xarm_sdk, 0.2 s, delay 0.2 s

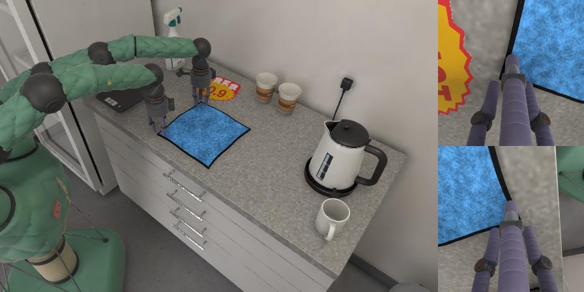R 553 187 33, 0 0 -100, -49 -87 0, 34. L 716 356 23, -2 0 -100, 1 -100 0, 34. Camera 670 -726 906, 8 68 -73, 99 -10 2
right.set_servo_cartesian([552.6, 187.0, 33.0, -180.0, -0.1, -29.2])
right.set_gripper_position(283)
left.set_servo_cartesian([716.4, 356.5, 22.5, -179.8, 1.2, 0.7])
left.set_gripper_position(284)

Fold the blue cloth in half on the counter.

right.set_servo_cartesian([549.8, 189.5, 17.3, -179.7, -0.1, -29.3])
left.set_servo_cartesian([716.6, 359.8, 16.7, -180.0, 0.3, 0.4])
